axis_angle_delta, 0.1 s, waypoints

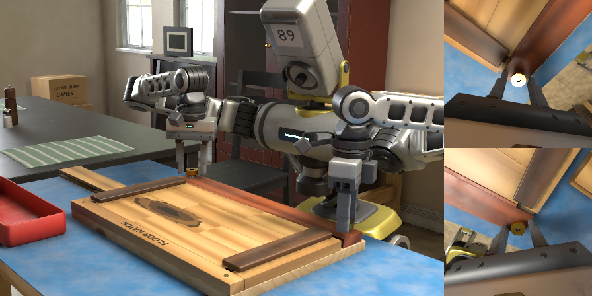R 339 -129 917, 0 0 -100, 60 -80 0, 42. L 368 315 918, 0 0 -100, -94 -34 0, 42. Base. Camera 1226 860 1287, -69 -69 -23, -71 70 1

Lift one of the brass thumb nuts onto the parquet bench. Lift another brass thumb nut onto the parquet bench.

right position: 0.0 -0.1 0.0; rotation: 0.00 0.00 -1.00 20.5
left position: 0.0 -0.2 0.0; rotation: 0.00 0.00 -1.00 25.0
base: 0.0 0.0 0.0
